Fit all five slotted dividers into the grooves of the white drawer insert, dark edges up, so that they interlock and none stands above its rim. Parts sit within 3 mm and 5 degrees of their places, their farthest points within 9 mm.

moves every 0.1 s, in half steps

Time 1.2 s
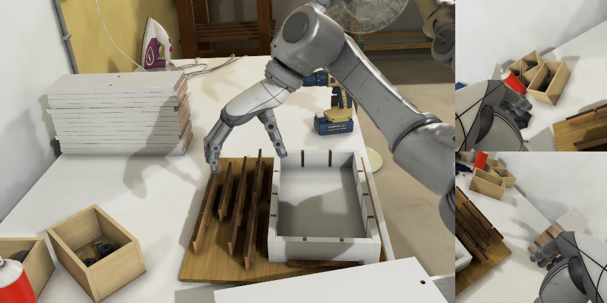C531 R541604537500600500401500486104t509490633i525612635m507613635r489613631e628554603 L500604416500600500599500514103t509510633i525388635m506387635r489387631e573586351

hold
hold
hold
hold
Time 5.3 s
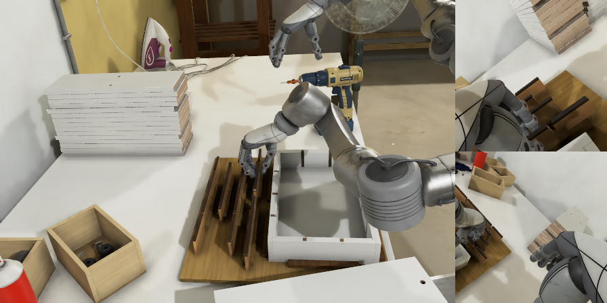C531 R540604539500600500401500486104t509490633i525612635m507613635r489613631e627554604 L507659488491600501599509486005t517460634i525440636m506439635r489439631e560617397

Lt500497500m500505500r500505500
Lt500496499i500504499m500501500
L501500498t501489496i499506497m500502498r500502499
Lt502482493i498509496m500503497r500503499
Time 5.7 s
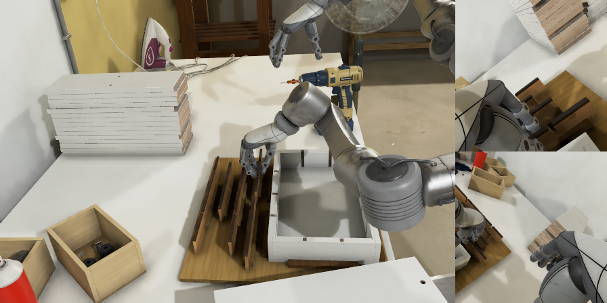C531 R540604539500600500401500486104t509490633i525612635m507613635r489613631e627554604 L507658488491600501599509486002t517460635i525442636m506441635r489442632e560617397

Lt502480493i498510496m500504498
L503496497t502482493r500503499
L501486498501498496500t502482493r500504498
L501474498499498492500t502482493
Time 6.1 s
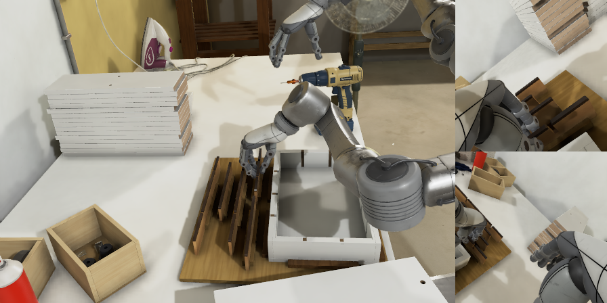C531 R540604539500600500401500486104t509490633i525612635m507613635r489613631e627554604 L507658488492600501599508487001t517459634i525442636m507441635r489442632e560616397

L500460500499500489500t502482494
L500448500499500489500t502482494e491456511
L501440498499500492500t502482493r500503499
L503434497t502482493r500502499
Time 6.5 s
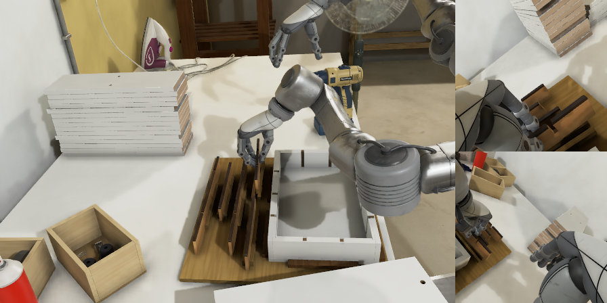C531 R540604539500600500401500486104t509490633i525612635m507613635r489613631e627554604 L507649488500600500599500487001t517459634i525442636m507442635r489442631e559609399

L508442491500506500500t502482493
L513452484500516500500t502482493
L524470473500532500500t502482493
L534482461500546500500t502482493
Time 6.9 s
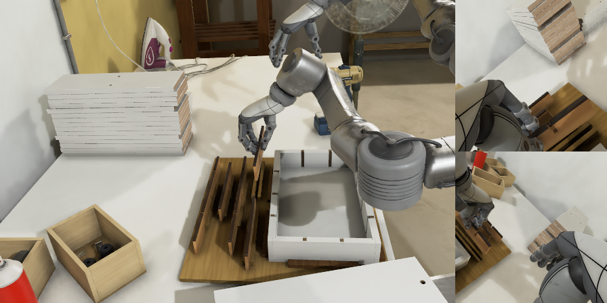C531 R540604539500600499401500486104t509490633i525612635m507613635r489613631e627554604 L509639486500600500597500475001t517459634i525442636m507442635r489442631e558604394

L548494444500562500500t502482493
L557498433500576500500t502482493
L563498428501586498500t502483493
L565498426500588497500t502483493
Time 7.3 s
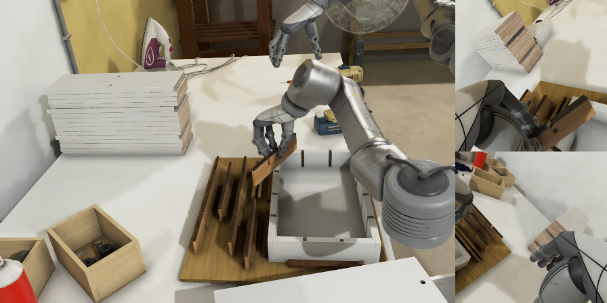C531 R540604538500600499401500486104t509490633i525612635m507613635r489613631e627554604 L519639474499600500573500432001t517459634i525442636m507442635r489442631e563606372

L565500426500588497500t502482494
L565500426500588497500t502482494
L563502428501586498500t502482494
L560504432501580498500t502482493
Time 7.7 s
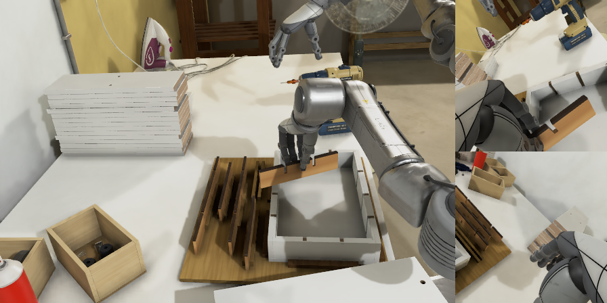C531 R540604538500600499401500486104t509490633i525612635m507613635r489613631e627554604 L532639459499600500521500402001t517459634i525442636m507442635r489442631e570604355

L551510443500568497500t502482493
L539512457500554497500t502482493
L525510472500534497500t502483493
L514508483500520497500t502483493
